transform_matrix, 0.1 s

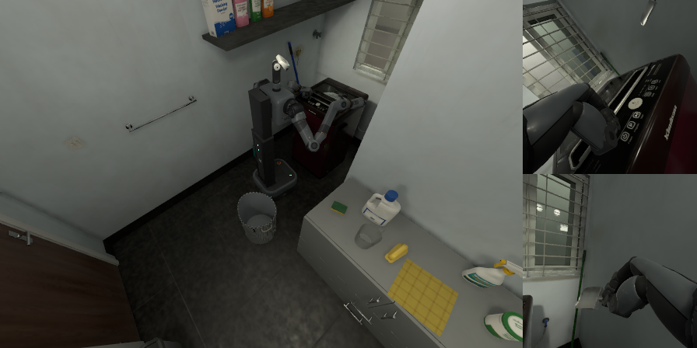R 547 -413 334, 71 16 -68, 62 -60 51, 0, tips 17 37 123, 23 45 120, 6 57 124, -14 42 56. L 502 95 159, 36 -23 -90, -77 48 -43, 0, tips 29 -41 81, 24 -49 124, 6 -43 75, -13 -40 67. Base. Camera -769 -1210 1301, 27 54 -79, 85 -53 -8
right matrix: 0.330 0.617 0.714 0.547 0.784 -0.600 0.157 -0.413 0.525 0.508 -0.682 0.334; gripper: 0.000; thumb: 0.017 0.037 0.123; index: 0.023 0.045 0.120; middle: 0.006 0.057 0.124; ring: -0.014 0.042 0.056
left matrix: -0.531 -0.766 0.363 0.502 -0.848 0.480 -0.226 0.095 -0.001 -0.427 -0.904 0.159; gripper: 0.000; thumb: 0.029 -0.041 0.081; index: 0.024 -0.049 0.124; middle: 0.006 -0.043 0.075; ring: -0.013 -0.040 0.067
base: 0.000 0.000 0.000

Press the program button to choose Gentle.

right matrix: 0.330 0.617 0.714 0.548 0.784 -0.601 0.157 -0.413 0.526 0.508 -0.682 0.333; thumb: 0.024 0.078 0.099; index: 0.022 0.033 0.113; middle: 0.006 0.029 0.104
left matrix: -0.532 -0.766 0.360 0.503 -0.847 0.481 -0.225 0.095 -0.001 -0.425 -0.905 0.159; thumb: 0.028 -0.042 0.080
